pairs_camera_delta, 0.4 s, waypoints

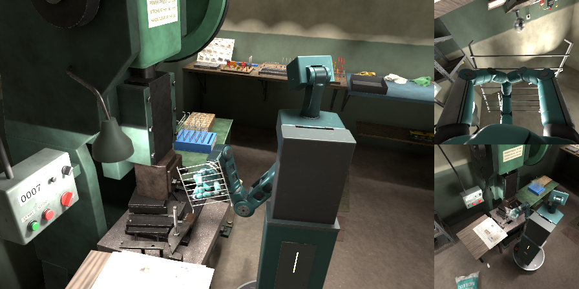R -50 175 1076, -10 43 -90, 69 -62 -38, 1, tips 0 -7 137, 7 4 136, -9 5 136. Base. Camera 1754, 3 -88 -47

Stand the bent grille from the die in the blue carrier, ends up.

position x=+6 y=-3 z=+3 rotation rx=-1.7 ry=+0.3 rz=-1.6 grip=-1 thumb thumb_x=+0 thumb_y=+3 thumb_z=-2 index index_x=-4 index_y=-2 index_z=-3 middle middle_x=+5 middle_y=-3 middle_z=-3 | base forward=+0 left=+0 turn_left=+0.0
